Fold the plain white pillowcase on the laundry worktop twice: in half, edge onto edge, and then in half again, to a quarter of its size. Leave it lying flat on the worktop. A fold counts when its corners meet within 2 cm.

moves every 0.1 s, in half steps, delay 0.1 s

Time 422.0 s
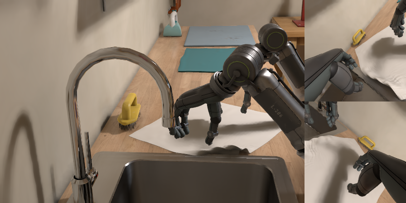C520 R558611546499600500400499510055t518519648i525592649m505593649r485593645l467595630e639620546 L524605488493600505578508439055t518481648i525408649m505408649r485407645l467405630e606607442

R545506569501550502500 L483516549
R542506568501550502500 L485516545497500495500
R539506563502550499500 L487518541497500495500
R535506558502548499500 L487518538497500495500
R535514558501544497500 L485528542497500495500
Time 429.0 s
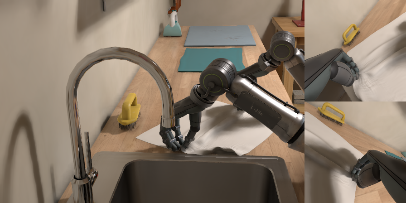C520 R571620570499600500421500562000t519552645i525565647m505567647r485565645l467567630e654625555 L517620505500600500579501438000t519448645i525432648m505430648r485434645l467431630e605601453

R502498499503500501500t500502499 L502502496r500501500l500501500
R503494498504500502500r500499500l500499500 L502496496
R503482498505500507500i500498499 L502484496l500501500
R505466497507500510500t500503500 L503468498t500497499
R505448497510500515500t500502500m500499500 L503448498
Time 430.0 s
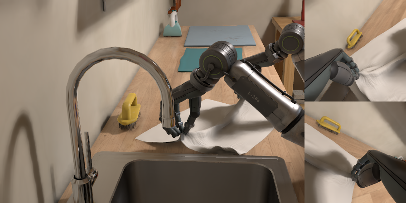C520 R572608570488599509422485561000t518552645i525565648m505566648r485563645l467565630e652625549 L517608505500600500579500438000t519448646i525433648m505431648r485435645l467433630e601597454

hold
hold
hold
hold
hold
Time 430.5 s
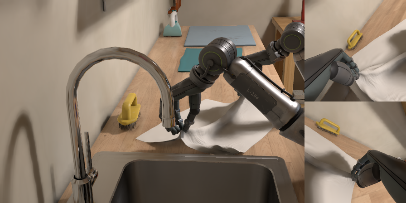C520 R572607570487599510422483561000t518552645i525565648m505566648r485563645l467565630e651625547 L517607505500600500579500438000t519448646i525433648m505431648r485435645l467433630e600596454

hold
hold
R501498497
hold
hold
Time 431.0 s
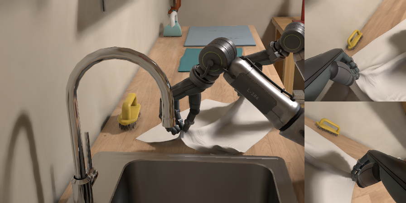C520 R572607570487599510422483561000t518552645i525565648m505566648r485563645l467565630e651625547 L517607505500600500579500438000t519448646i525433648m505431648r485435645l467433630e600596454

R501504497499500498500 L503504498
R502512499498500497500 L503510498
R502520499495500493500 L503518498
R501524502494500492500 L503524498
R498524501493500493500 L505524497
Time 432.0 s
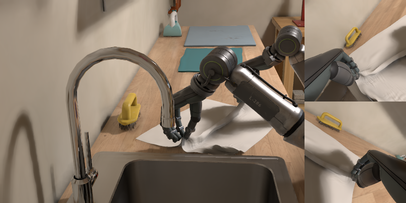C520 R571613570492600506422490562000t518552645i525565648m505566648r485563645l467565630e652625551 L518613504500600500579500438000t519448646i525433648m505431648r485435645l467433630e603599454

hold
hold
Rt501500500i499500500m500501500r500502500l500502500
R502496499t500490502i500507501m500508501r499510501l499509501
R502492496501500502500t500480503i500515502m500515502r500511500l500512500
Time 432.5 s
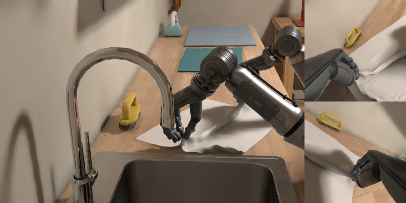C520 R571613570492600506422490562000t518551645i525566648m505567648r485564645l467567630e652625551 L518613504500600500579500438000t519448646i525433648m505431648r485435645l467433630e603599454

R502488496504500502500t499478502i500517501m500515501r500515499l500515500
R499482498505500504500r500513499l501509500
R495480503505500504500r500509500l500509500
R484480511501500502500
R470484523499500498500
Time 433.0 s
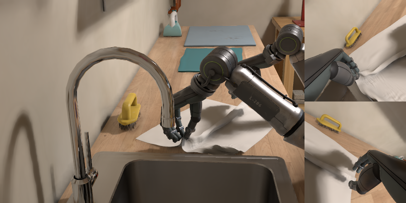C520 R571610570491599508422488561038t517528648i525584649m505583649r485584644l467585630e651625550 L518613504500600500579500438000t519448646i525433648m505431648r485435645l467433630e603599454

R450496537493500493500
R437510549490500490500
R432528552489500488500
R437542549489500488500
R450546537492500491500
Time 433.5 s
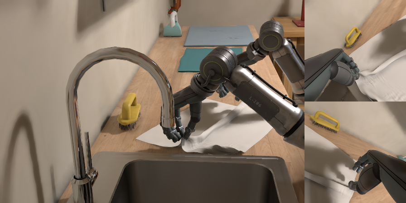C520 R560612578496600503421495562038t517528648i525584649m505583649r485584645l467587630e644620566 L518613504500600500579500438000t519448646i525433648m505431648r485435645l467433630e603599454

R468544524
R484534511
R493524505500500500500
R497514502
R492506503500498500500
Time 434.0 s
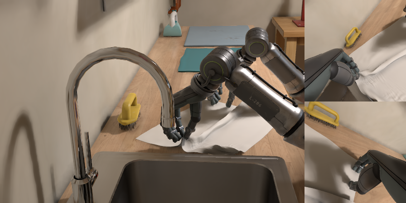C520 R555619582500600500421500562038t517528648i525584649m505583649r485584645l467587630e643617574 L518613504500600500579500438000t519448646i525433648m505431648r485435645l467433630e603599454

R484502509500494500500
R473502514500490500500t501501500
R460502520500486500500i501500500
R453502523500484500500m500501501
R450502523500484500500m500502501
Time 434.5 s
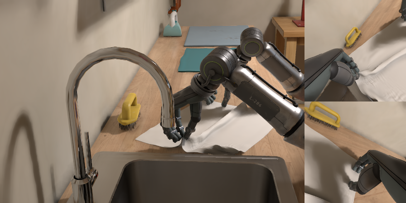C520 R550619585500600500418500557038t518527648i525583649m505583649r485584645l467587630e642616577 L518613504500600500579500438000t519448646i525433648m505431648r485435645l467433630e603599454

R452502521500484500500i500501501
R460502516500486500500
R472500512500490500500t501501501i500502501
R485494506
R496486501t500501500i500503500m500502501
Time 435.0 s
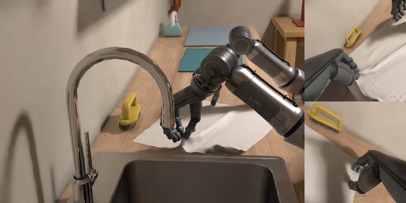C520 R542619588500600500413500550037t518528648i525582649m505583649r485584645l467587630e637611583 L518613504500600500579500438000t519448646i525433648m505431648r485435645l467433630e603599454

R510476493t500500499i500503500
R527468483i500501500
R554470465i500499500m500499499
R578478451501502502500
R591492442500504500500
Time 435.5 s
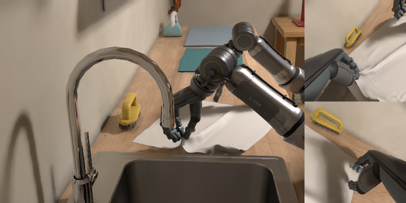C520 R546615586500600500413500549039t518528648i525584650m505584649r485584645l467587630e637611583 L518613504500600500579500438000t519448646i525433648m505431648r485435645l467433630e603599454

R593502441
R576508452
R557512466
hold
R515506490
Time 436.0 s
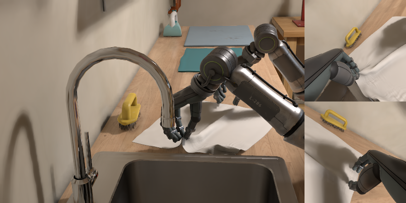C520 R561616577499600500414499551038t518528648i525584650m505584649r485584645l467587630e646619573 L518613504500600500579500438000t519448646i525433648m505431648r485435645l467433630e603599454

hold
hold
R503498498
hold
hold
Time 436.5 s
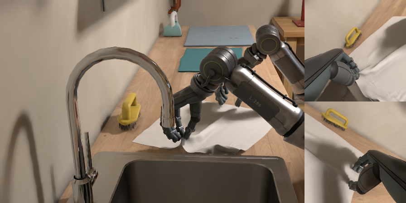C520 R561617576500600500414500551038t518528648i525584650m505584649r485584645l467587630e647620572 L518613504500600500579500438000t519448646i525433648m505431648r485435645l467433630e603599454

hold
R503504498500502500500
R504510499
R504516499
R504516499
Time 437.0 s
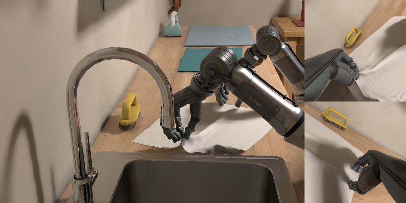C520 R562618577500600500414500551038t518528648i525584650m505584649r485584645l467587630e647620572 L518613504500600500579500438000t519448646i525433648m505431648r485435645l467433630e603599454

R502514499
R502510499
hold
hold
hold
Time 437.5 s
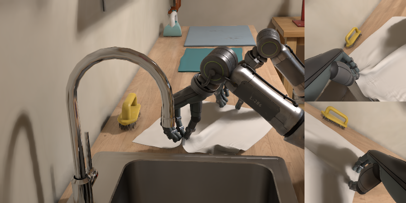C520 R562619577499600500414499551038t518528648i525583649m505583649r485584645l467587630e649621571 L518613504500600500579500438000t519448646i525433648m505431648r485435645l467433630e603599454

Ri500498500m500499501r500498500l500498500
Rt500501500i500499500m500501500r500496500l500496500
Rt500507499i500496499m500499500r500495500l500494500
R503504498t500512498i500494499m500498500r500496500
Rt501513498i500494499m500497500
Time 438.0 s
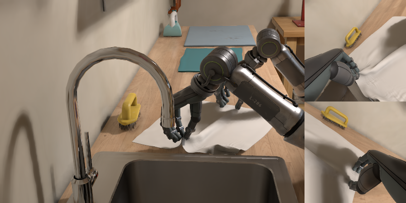C520 R562619577499600500414499551034t518530647i525581649m505583648r485580645l467582630e649621571 L518613504500600500579500438000t519448646i525433648m505431648r485435645l467433630e603599454

Rt501509498i500495499m500497500r500498500l501498500
R503504498t500506499i500495499m500497500r500497500l501497500
Rr500497500l500497500
R503504498t500503500i500497500m500498500r500497500l500497500
Rt500503499i500497500m500498500
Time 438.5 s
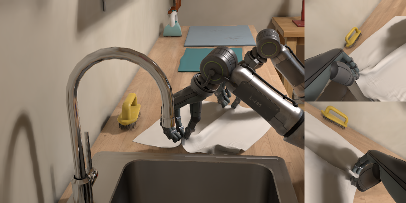C520 R562620577500600500414500551015t519542645i525574647m505577648r485575645l467578630e649621571 L518613504500600500579500438000t519448646i525433648m505431648r485435645l467433630e603599454

Rt500503499i500497500m500498500r500498500l500498500
R503506498t500503500i500497500m500498501r500498500l500498500
Rt500503500r500498500l500498500
Ri500498500m500498501r500498500l500498500
R503504498t500504499i500497500m500498500r500497500l500497500
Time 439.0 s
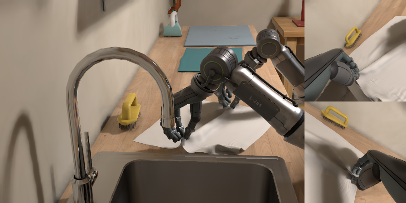C520 R562620577499600500414499551008t519546645i525570647m505573647r485572645l467574630e649621571 L518613504500600500579500438000t519448646i525433648m505431648r485435645l467433630e603599454

hold
Ri500498500m500499501r500498500l500498500
Rt500503500i500498500r500498500l500498500
Rt500503499m500498500
Rt500504499i500497500r500498500l500498500
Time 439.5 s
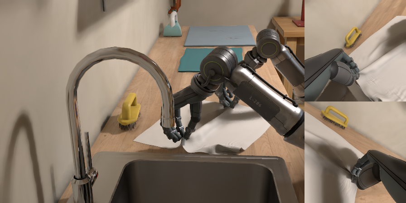C520 R562620577499600500414499551004t519548645i525567648m505571648r485569645l467571630e649621571 L518613504500600500579500438000t519448646i525433648m505431648r485435645l467433630e603599454

Rt500504499m500498500
hold
R503506498t500505499i500497499m500498500r500499500l500499500
Rm500497500r500498500
Ri500496499l500499500
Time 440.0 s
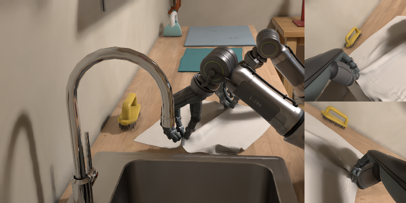C520 R562620577499600500414499552002t519548646i525566648m505570648r485567645l467569630e649621571 L518613504500600500579500438000t519448646i525433648m505431648r485435645l467433630e603599454

Rt500506498l500499500
Rr500499500l500499500
Rl500499500
R503504498
Rt500505499
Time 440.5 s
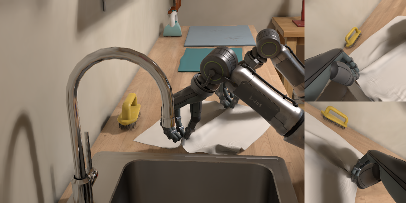C520 R562620577499600500414499551002t519548646i525566648m505569648r485565645l467567630e649621571 L518613504500600500579500438000t519448646i525433648m505431648r485435645l467433630e603599454

R503500498500500500500
R503494498501502502500l500499500
R504482495502502503500m500497499r500499500 L502494499
R504466495505502507500m500498500 L502486499500498500500
R503446493508502512500i499496499r500499500l501499500 L503476498500496500500
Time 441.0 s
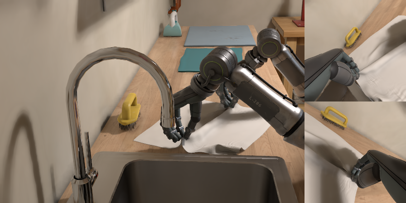C520 R562619577499600501415498552000t519550646i525566648m505567648r485564645l467566630e649621570 L518612504500600500579500438000t519448646i525433648m505431648r485435645l467433630e603599454

R503432493509502516500m500499500r500499500 L502466496500492500500
R504432492507502514500t500504499 L502464496500492500500
R503442493507502510500i500496499r500499500l500499500 L502468496
R502462496505500507500 L502478499500496500500
R501478497i500495499m500499500r500499500
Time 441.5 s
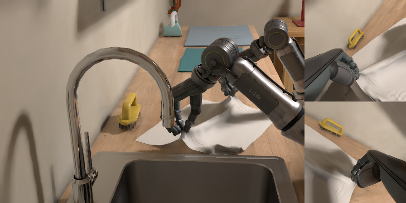C520 R562607576490599506416489553000t518550646i525566649m505566648r485563645l467565630e646620569 L518607504500600500581500442000t519448646i525433648m505431648r485435645l467433630e601597455

R502490496501500502500t501505498
Rl500499500
Rm500499500r500499500
hold
R502498499
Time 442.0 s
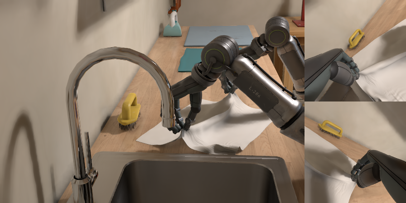C520 R562606576489599506416488553000t518551646i525565649m505564648r485562645l467564630e645620568 L518606504500600500582500442000t519448646i525433648m505431648r485435645l467433630e601596455

Ri499495498
hold
R502500499
R502506496499500498500
R502516496498500497500
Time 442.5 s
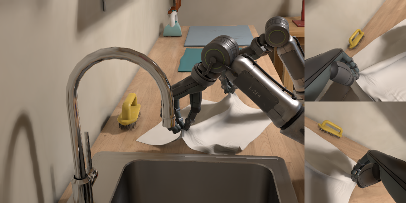C520 R562606576489599506416488553000t518551646i525565649m505564648r485561645l467564630e645619568 L518606504500600500582500442000t519448646i525433648m505431648r485435645l467433630e601596455

R501526497497500495500
R500532500497500492500t501503499i500496498m500501500r500501500l500501500
R500528500t501496501i500502500m500506501r500507501l499507500
R500520500498500497500t500487502i500509500m500511501r500513500l500509500
R499508498499500498500t500484502i500512501m500512501r500510499l501510500
